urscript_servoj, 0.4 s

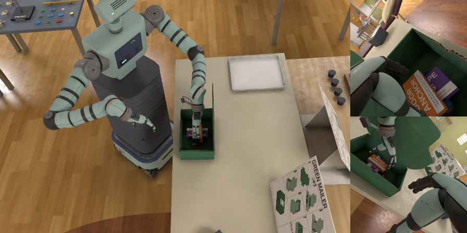R joints 31 82 -15 130 93 -73 47, 440 -262 223, 6 3 -100, 88 47 7, 81, tips 13 -10 103, 18 89 104, 3 90 105. L joints 65 19 -51 71 72 -68 22, 576 -48 72, 1 -1 -100, -63 78 -1, 81, tips 13 14 102, 17 -86 105, 3 -85 105. Torso joints 239. Base. Camera 1245 -748 1519, -45 39 -80, 75 65 -11
servoj([0.5404, 1.4338, -0.2539, 2.2721, 1.6292, -1.2784, 0.8149]) # right
rq_move(0) # right
set_thumb([0.013, -0.010, 0.103]) # right
set_index([0.018, 0.089, 0.104]) # right
set_middle([0.003, 0.090, 0.105]) # right
servoj([1.1413, 0.3330, -0.8845, 1.2447, 1.2506, -1.1794, 0.3847]) # left
rq_move(0) # left
set_thumb([0.013, 0.014, 0.102]) # left
set_index([0.017, -0.086, 0.105]) # left
set_middle([0.003, -0.085, 0.105]) # left
set_torso([0.239])
set_base([0.000, 0.000, 0.0000])

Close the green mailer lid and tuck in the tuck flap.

servoj([0.5426, 1.4331, -0.2558, 2.2733, 1.6283, -1.2804, 0.8177]) # right
set_index([0.018, 0.089, 0.105]) # right
set_middle([0.004, 0.091, 0.105]) # right
servoj([1.1193, 0.4889, -0.8288, 1.5570, 1.3555, -1.2961, 0.4826]) # left
set_thumb([0.014, 0.016, 0.100]) # left
set_index([0.017, -0.094, 0.101]) # left
set_middle([0.003, -0.095, 0.102]) # left
set_base([0.000, 0.000, 0.0003])
